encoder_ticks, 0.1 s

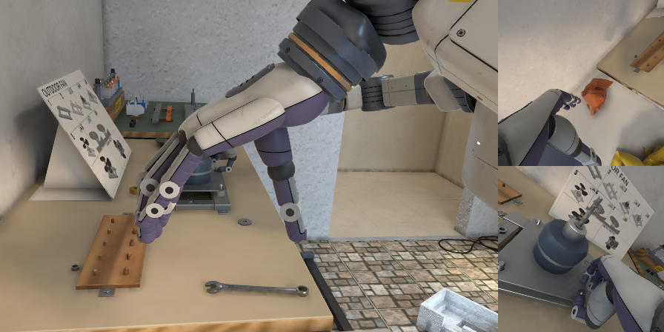R joints 48 72 -60 88 57 -38 30, 609 -481 32, 14 -1 -99, 99 -8 14, 10, tips 16 28 107, 18 63 108, 6 43 74, -10 40 66, -22 39 59. L joints 72 64 -47 112 68 -89 38, 543 315 258, 0 0 -100, -100 4 0, 96, tips 15 12 123, 21 -106 124, 4 -106 125, -13 -107 122, -28 -104 102. Torso joints 663. Base. Camera 534 640 414, -2 -95 -31, -100 0 6
2598,2864,1370,3049,2697,1611,2389,10,16,28,107,18,63,108,6,43,74,-10,40,66,-22,39,59,2865,2777,1509,3325,2823,1041,2475,96,15,12,123,21,-106,124,4,-106,125,-13,-107,122,-28,-104,102,663,0,0,2048

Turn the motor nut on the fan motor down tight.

2617,2862,1366,3054,2749,1544,2350,6,20,32,106,17,63,109,6,44,74,-10,40,66,-21,39,58,2865,2777,1509,3323,2823,1042,2474,96,15,12,123,21,-106,124,4,-106,125,-13,-107,122,-28,-104,102,663,0,0,2049
